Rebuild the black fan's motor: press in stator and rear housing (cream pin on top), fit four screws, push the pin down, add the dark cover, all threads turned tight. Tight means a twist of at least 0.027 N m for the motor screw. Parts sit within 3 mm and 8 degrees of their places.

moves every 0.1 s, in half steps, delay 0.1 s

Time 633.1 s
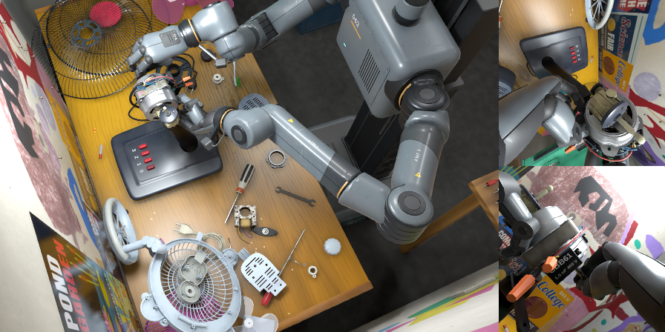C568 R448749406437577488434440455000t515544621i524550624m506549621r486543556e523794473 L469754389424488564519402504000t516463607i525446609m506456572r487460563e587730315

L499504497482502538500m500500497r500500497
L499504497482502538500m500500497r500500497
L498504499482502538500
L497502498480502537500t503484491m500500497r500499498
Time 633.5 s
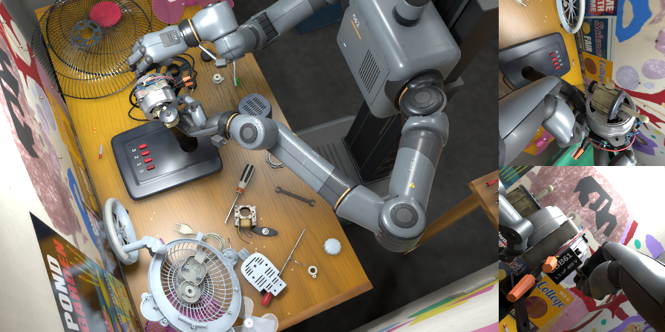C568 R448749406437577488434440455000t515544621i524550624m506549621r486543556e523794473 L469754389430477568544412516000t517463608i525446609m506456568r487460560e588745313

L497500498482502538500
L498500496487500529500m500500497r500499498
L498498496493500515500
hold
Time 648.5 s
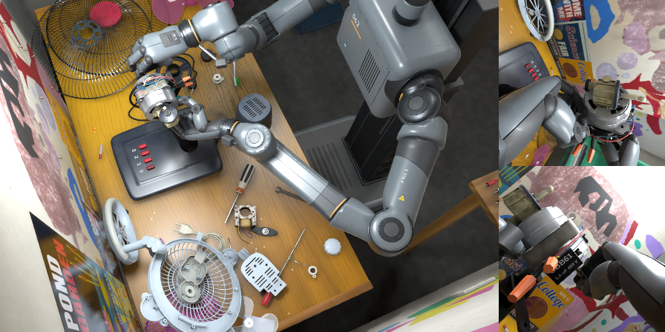C568 R448749406437577488435440455000t515545621i524550624m506549621r486543556e523794473 L469755389437470571564427525000t518465608i524448608m506455563r487459558e588757314

L503494499518496483500t500503500i500496500
L504494500536490461500t500506500i501492501m500501501r500500501
L508494502543486452500t500503500i501491501m500501505r500501504
Re498498499 L508496502542486450500i501492501m500502507r500501506e494442499
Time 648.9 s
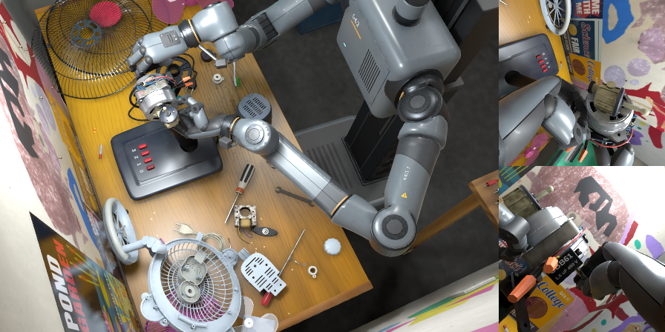C568 R448749406437577488435440455000t515544621i524550624m506549621r486543556e523794473 L469754389426471561544411511005t518469608i525440609m506456565r487459559e588748313

L507498504527490467500i500497500m500501507r500501506e496462500
Lt500499499i500501500m500500506r500500504e498480499
Lr500500503
Li500502500
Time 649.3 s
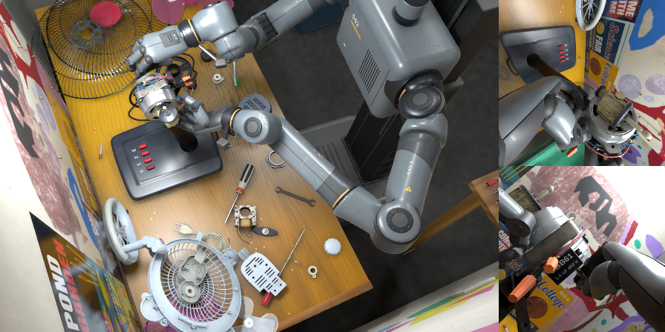C568 R448749406437577488435440455000t515544621i524550624m506549621r486543556e522794473 L469754389419476554530405502005t518469607i525438609m506457574r487460566e587743313

L503498499499502497500t500498500i500502500m500500501
L502498501501508487500t499496500i499505500
L501496503501514475500
L500494500499514474500t500497500i500505500e498404515
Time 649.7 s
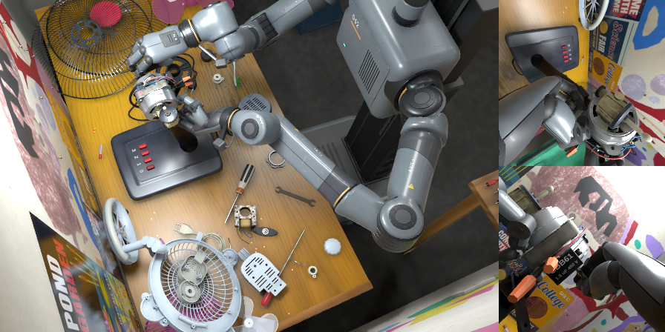C568 R448749406437577488435440455000t515544621i524550624m506549621r486543556e522794473 L469754389420483558521402500000t517465607i525443609m506457574r487460567e587735314

L501494498496512484500t500502500i499505500
L501496498495510492500i499505500
Lt500499500i500502499
Lt502491497i500506495m500500499r500500498
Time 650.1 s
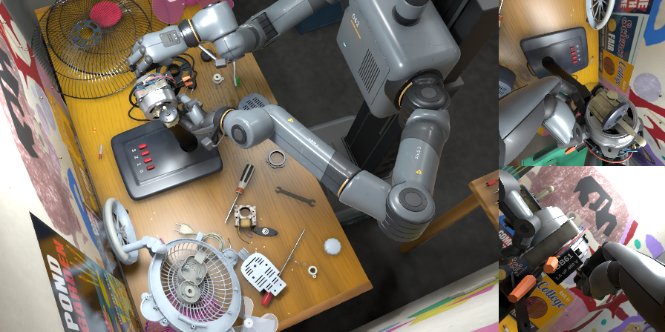C568 R448749406437577488435440455000t515545621i524550624m506549621r486543556e523794473 L469754389424491564513401502000t517466607i524447609m506457574r487460567e587725316

Lt503484492i499513490m500500497r500500497
L502498501497500505500t504481489i499517487r500500497
L500500500490500520500t503485492i499514490m500500497r500500497
L500502500485502533500t503490495i499510493m500500497r500500497
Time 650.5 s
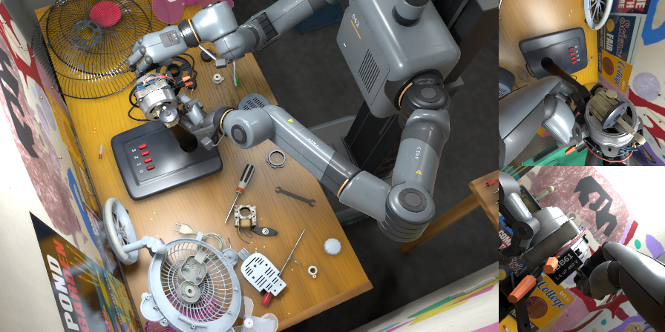C568 R448749406437577488435440455000t515544621i524550624m506549621r486543556e523794473 L469754389424488564520402505000t516463607i524447609m506457571r487460563e587727315

L501502498482502538500m500500497r500500497
L501502498480502537500t503488494i499512492m500500497r500500497
L499502497480502537500t503485492i499514490m500500497r500500497
L498502499482502538500t503483490i499516488m500500497r500499498
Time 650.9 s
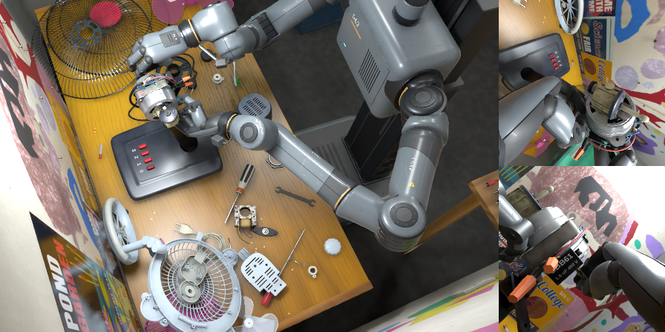C568 R448749406437577488435440455000t515544621i524550624m506549621r486543556e523794473 L469754389430477568545412517000t517464607i524447609m506456567r487460559e588741313

L497500498481502540500t504481489i499517487m500500497r500499498
L497500498484500535500t504479487i499519485r500499499
L498502496491500518500t504482489i499514489m500499498r500499499
L496502495497500505500t505482490i499515488r500499499
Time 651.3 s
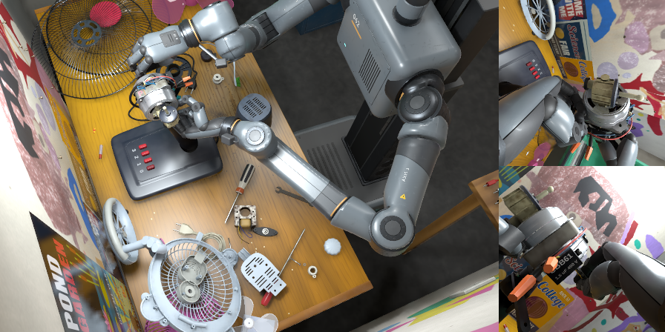C568 R448749406437577488435440455000t515544621i524550624m506549621r486543556e523794473 L469755389437470571563427525000t516459605i524452606m506456564r487459557e588756314

Lt505482490i499516488m500499499r500499499
hold
Lt507483490i499516488r500499500
L503496499t506488493i499511492m500500502r500500502
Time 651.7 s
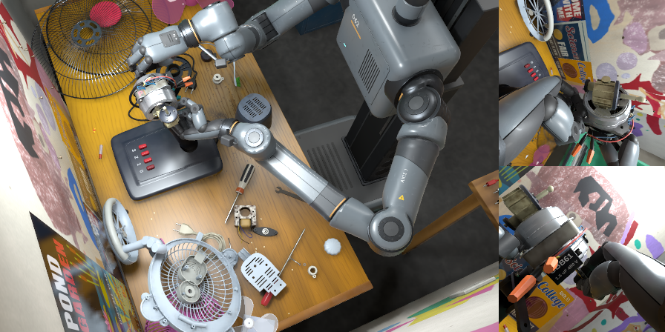C568 R448749406437577488435440455000t515545621i524550624m506549621r486543556e523794473 L468755389437470571564427525000t514456604i524453606m506455563r486457556e588757314

L503496499499500502500t504500500i500499499m500500506r500501505
Lt503511503i501487503m500503508r500504507
L501496498500500500500t502512503i501485503m500501508r500502507
L501498498515496483500i501486503m500500506r500500506
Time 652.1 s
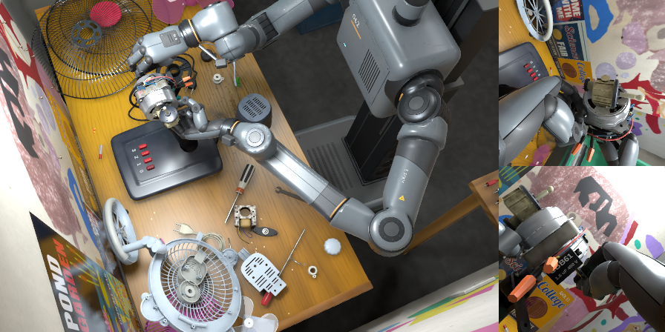C568 R448749406437577488435440455000t515545621i524550624m506549621r486543556e523794473 L469754389437469571564427525000t516464607i525446606m506457572r487461564e588757314

L503498499535490462500t500505501i501488503r500499503
L506496501543486452500i501492502
Re499498497 L508496502543486449500t501500500i500497501e496438500
L508498502529490464500i500503500e498458499
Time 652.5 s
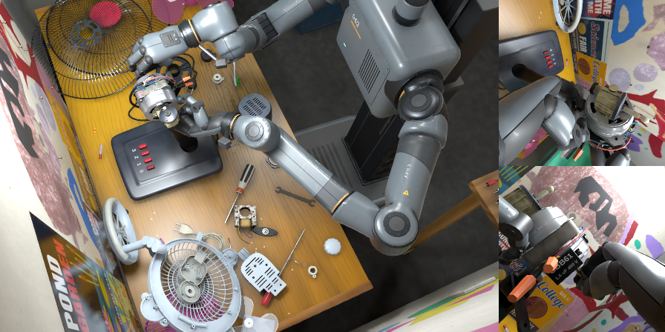C568 R448749406437577488435440455000t515544621i524550624m506549621r486543556e523794473 L469754389422474557536407506008t517469608i526434609m506456575r487460567e587745313

Li500505500
hold
L502500501500500500500
hold
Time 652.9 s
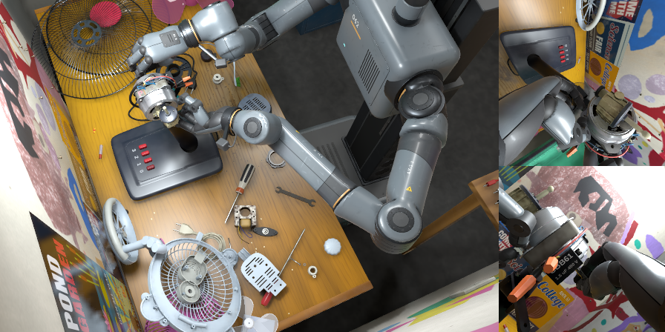C568 R448749406437577488435440455000t515544621i524550624m506549621r486543556e523794473 L469754389419476554529404502005t517469608i525438609m506456575r487460567e587743313

Lt500501500i500502500
L500498500499506490500t500498500i499506500
L500496500500514477500t500497500e499414509
L501492498500516472500t500496500i499506499e500392516
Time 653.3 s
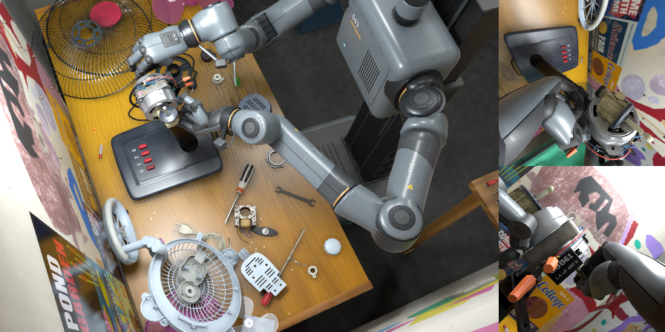C568 R448749406437577488435440455000t515544621i524550624m506549621r486543556e523794473 L469754389420483558522402501001t517467608i525443610m506456575r487460567e587735314

L503494499499512483500t500496500i499506499e500422516
L502496501496510491500t500497500
Lt500497500i500500499
Lt501497498i500505497
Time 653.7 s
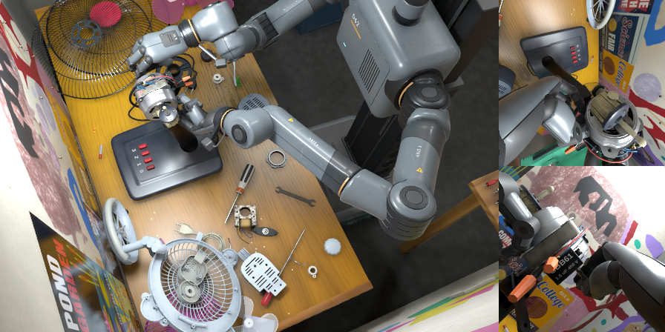C568 R448749406437577488435440455000t515544621i524550624m506549621r486543556e523794473 L469754389424491564513401501000t517464608i525446609m506456575r487460567e587724316

Lt502489494i499513492m500500497r500500497
L500500500498500503500t503486492i499516489
L500500500491500518500t503489494i499513492m500500497r500500497
L499502497484502530500t503488493i499513491m500500497r500500497
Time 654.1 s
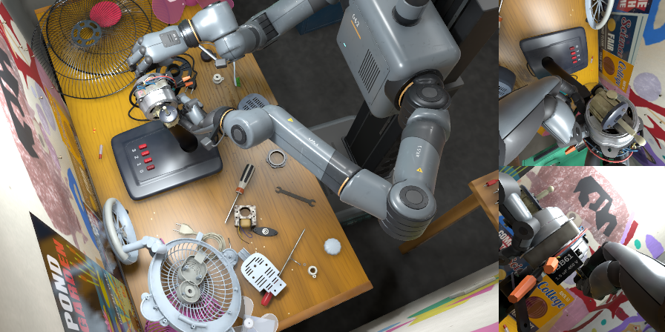C568 R448749406437577488435440455000t515544621i524550624m506549621r486543556e523794473 L469754389424488564518402504000t517464608i524447609m506456572r487460564e587725316

L499502497480502537500t503485491i499515489m500500497r500500497
L499502497482502538500t503483490i499517488m500500497r500500497
L498502499482502538500t504481489i499518486m500500497r500500497
L498500499482502538500t504479487i499520484m500500497
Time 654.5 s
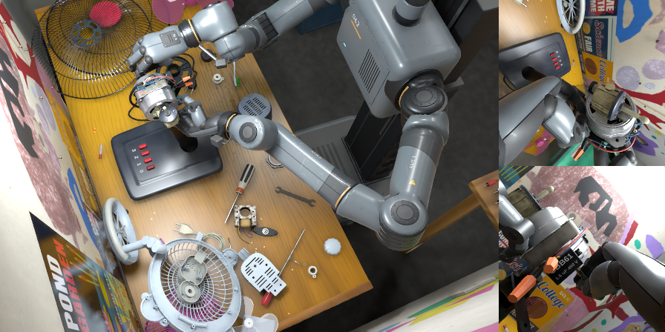C568 R448749406437577488435440455000t515544621i524550624m506549621r486543556e523794473 L469755389430478568544412516000t518464608i524447609m506456568r487459560e587740313

L498500499481502540500m500500497r500499498
L497500498483500536500t503479486m500500497r500499498
L499498497489500522500m500499498
Lt503477485i498518486m500499498r500499499
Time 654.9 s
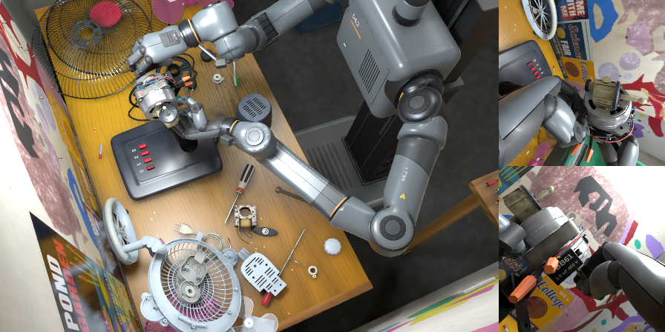C568 R448749406437577488435440455000t515545621i524550624m506549621r486543556e523794473 L469754390437470571563427525000t516461606i524452607m506456564r487458557e588755314

Lt505480489i499517487
Lt506481490i499515488r500499499
Lt505486494i499510493r500499500
L501498498499500502500t505489495i499508494m500500502r500500501
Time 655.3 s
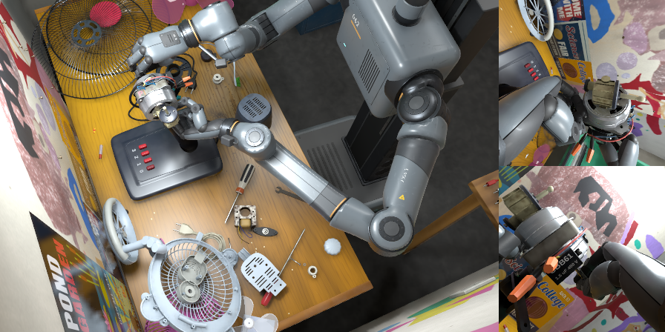C568 R448749406437577488435440455000t515545621i524550624m506549621r486543556e523794473 L468755389437470571563427525000t514457605i524454606m506455563r486457556e588756314

Lt504499499i500498499m500501505r500501505
L501498498499500502500t504508502i501488502m500501509r500500506
Lt503511502i501486502m500500506r500502508
L501496498513498487500t502509502i501487503m500500506r500502506
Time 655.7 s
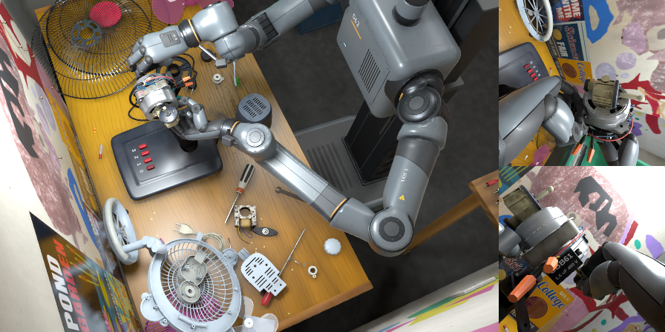C568 R448749406437577488435440455000t515545621i524550624m506549621r486543556e523794473 L469755389437469571564428526000t517463607i525445607m506456571r487458563e588757314

L504496500531492465500i501490503m500500504
L508494502541488452500i500493502e493434496
Re498500499 L507496504545486450500e493438500
L507498504533488461500i500501500e495454501
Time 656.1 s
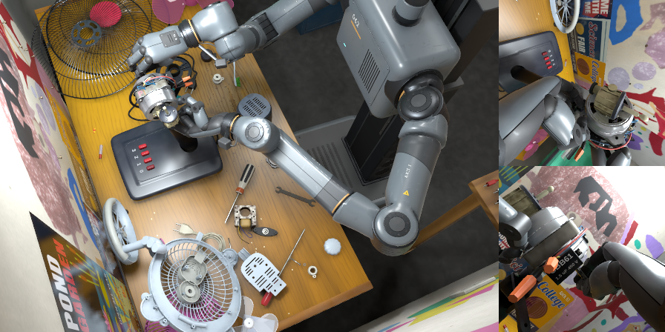C568 R448749406437577488435440455000t515545621i524550624m506549621r486543556e523794473 L469754389423473558538408507006t517468607i526435609m506456575r487460567e587745313

L506498501514494481500i499504500e498476499
hold
hold
L500500500498502499500t500501500
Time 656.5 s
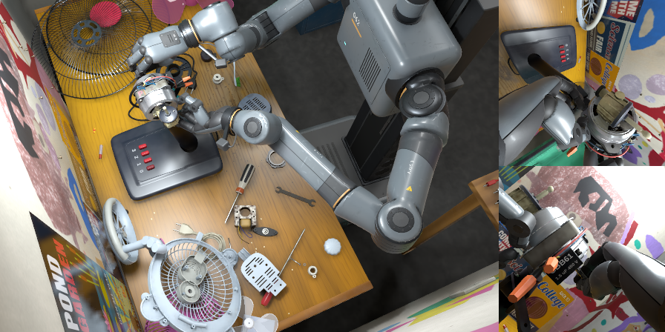C568 R448749406437577488435439455000t515545621i524550624m506549621r486543556e523793474 L469754389419476554529404502005t517468607i525439609m506456575r487460567e587742313

L499498502500508488500t500497500i499506499
L501496503502514478500e495412511
L501494503501516475500t500496500i499505500
L502494501497514482500t500497500i499505500e496420518
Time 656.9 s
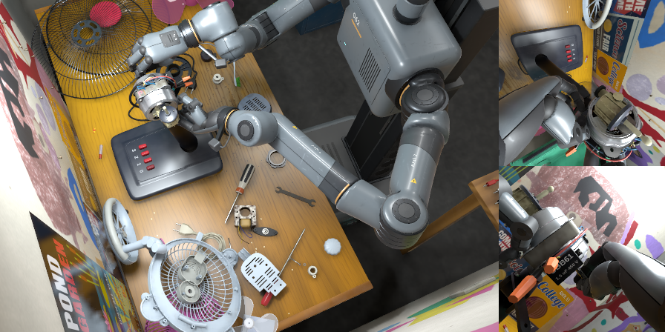C568 R448749406437577488435440455000t515544621i524550624m506549621r486543556e523793474 L469754389422486561517401499000t517466607i525445609m506456575r487460567e587728315

L502496501496512491500t500497500i499505500
L502498501498506496500t500497500
Lt501498499i500503498
L502498501t502490494i499510492m500500497r500500498
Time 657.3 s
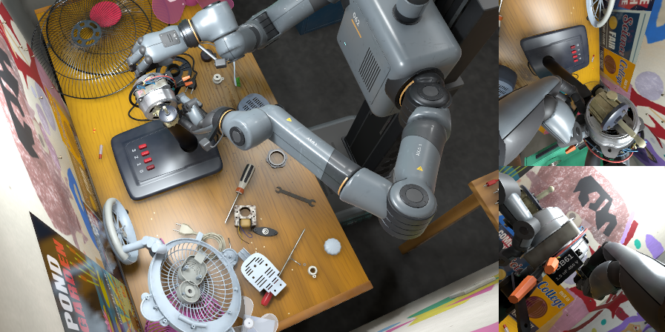C568 R448749406437577489435440455000t515544621i524550624m506549621r486543556e523793474 L469754390425490565513401500000t517464608i524447610m506456575r487460567e586722316

L502498501499500502500t503483490i499517487r500500497
L500500500493500515500t504480488i499519485m500500497r500500497
L498502499485502528500t504479488i499520485m500500497r500500497
L498502499482502538500m500500497r500500497
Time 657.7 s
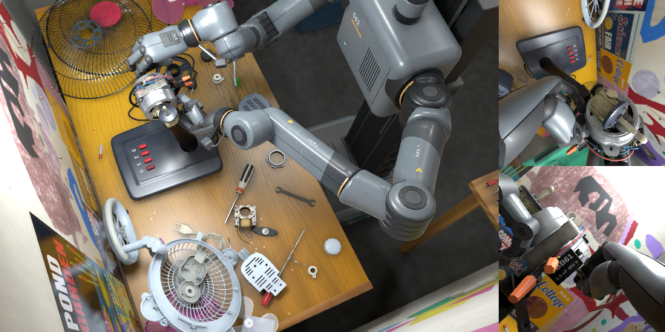C568 R448749406437577488435440455000t515544621i524550624m506549621r486543556e523793474 L469754390426486566523403506000t517464608i524447609m506456571r487460563e587726315

L498502499482502538500m500500497r500500497
L498502499482502538500m500500497r500500497
L498502499482500538500
L497500501482500541500m500500497r500499497
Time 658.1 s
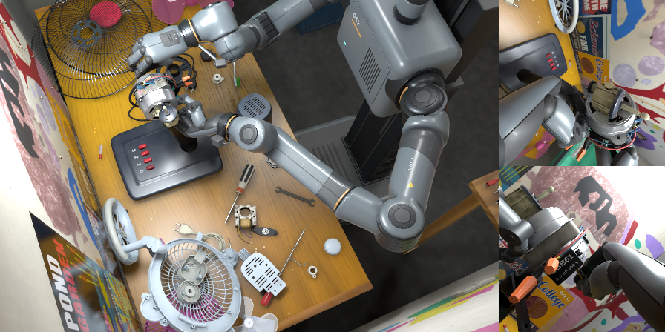C568 R448749406437577488435440455000t515544621i524550624m506549621r486543556e523793474 L469755390432476570549415518000t518464608i524448610m506456567r487460559e587743313

L498500499483502536500
L498498499488502523500t503479487m500500497
Lm500499498r500499499
L500496500
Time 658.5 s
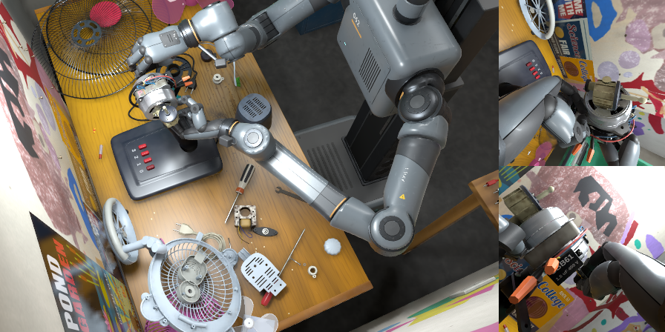C568 R448749406437577488435440455000t515544621i524550624m506549621r486543556e523793474 L468755390438470572563426524000t518464608i524448609m506456564r487459557e588755314

hold
Lt502483490i499515489r500499500
Lt501494497i500505497r500499500
L500496500498500503500t500501500i500499500r500501500
Lt500502500r500501500
L501496498503498499500t500503500i500498500
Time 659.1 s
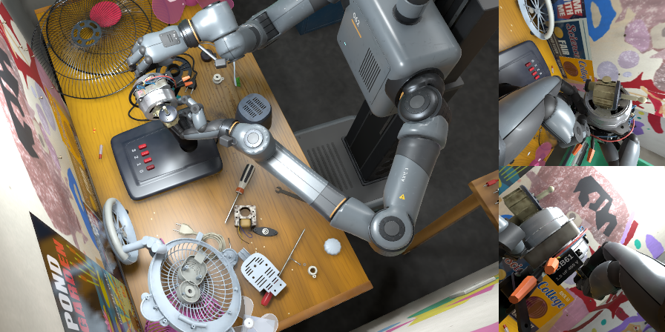C568 R448749406437577488435440455000t515545621i524550624m506549621r486543556e523793474 L468755390438470573564427524000t518465608i524448609m506455564r487458557e588756314

L504494500520494479500t500503500i500496500
L506494501537490459500t500506500i501491500m500501502r500500502
L508496502543486449500t499505500i501490500m500501505r500501505e493430496
L508498502539486451500t499503500i501492500m500502507r500502506
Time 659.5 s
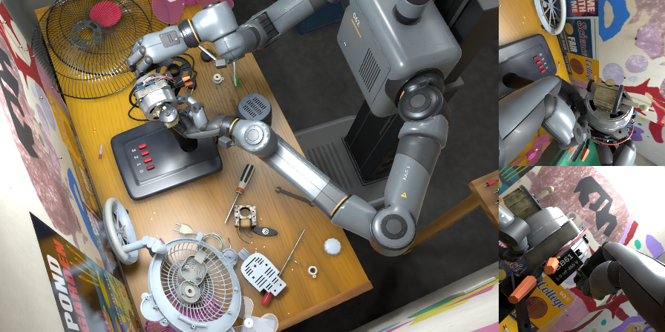C568 R448749406437577488435440455000t515545621i524550624m506549621r486543556e523793473 L469754389429471564547413512005t518470608i525441609m506456565r487458558e587746313

L508498502524490468500t499499500i500498500m500501507r500501506
L504498500509496489500t500497499i500502500m500500506r500500505
hold
Lm500499502
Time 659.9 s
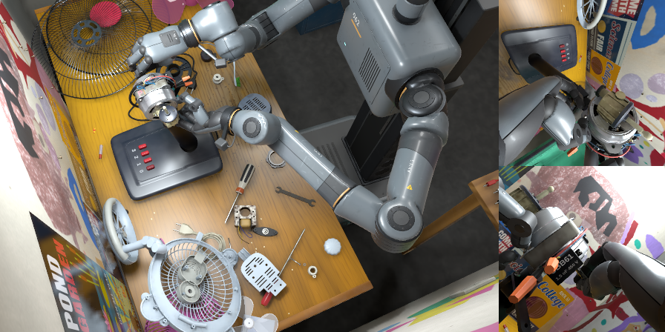C568 R448749406437577488435440455000t515545621i524550624m506549621r486543556e523793473 L469755389420476555529404501005t517469608i525438609m506457573r487460565e587741313

L502496501499502497500t500499500i500502500r500500501
L500496500500508488500t500497500i500505500
L500496500499512478500
L501494498499514474500t500496500i500505500
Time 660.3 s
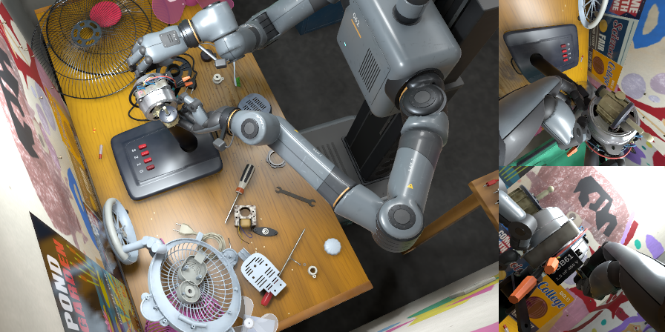C568 R448749406437577488435440455000t515545621i524550624m506549621r486543556e523793473 L469755389421481558523403500001t518467607i525442609m506456575r487460567e587733314

L502494501499512483500i500505500
L502498501496510491500t500497500i500505500
Lt500497500i500504500
L501500498498502499500t501497498i500504497r500500499
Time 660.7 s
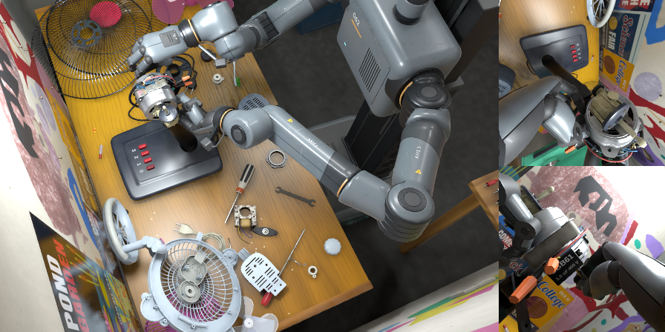C568 R448749406437577489434440455000t515544621i524550624m506549621r486543556e523794473 L469754390424491565513401500000t517464608i524447609m506456575r487460567e586724316

Lt502488494i499510492m500500497r500500497
L500500500498500503500t504481488i499516486
L500502500492500516500t504480488i499517485m500500497r500500497
L498502499486502531500t505479488i499519485m500500497r500500497
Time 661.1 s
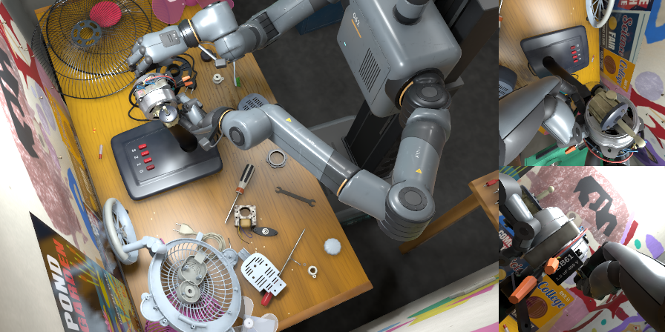C568 R448749406437577488435440455000t515545621i524550624m506549621r486543556e523794473 L469754390425490565515401502000t516464607i524447609m506456572r487460564e586726316

L501504498483502536500m500500497r500500497
L501504498482500538500m500500497r500500497
L498504499482502538500m500500497r500500497
L497502501481502540500
